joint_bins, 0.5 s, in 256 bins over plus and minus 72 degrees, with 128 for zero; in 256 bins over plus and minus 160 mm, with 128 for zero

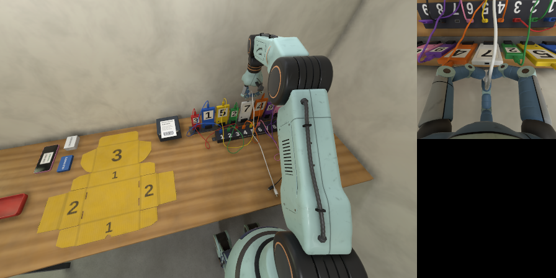R joints 14 48 53 -2 70 -71, 626 -168 969, 1 -6 -100, 52 85 -5, 6, tips 0 -11 130, 10 5 131, -10 5 131. Torso joints 270. Base. Camera 44 192 1509, 56 -14 -82, -24 -97 0

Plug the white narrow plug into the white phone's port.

129 132 120 132 136 124 0 128 126 130 131 129 131 125 130 130 128 128 128 128
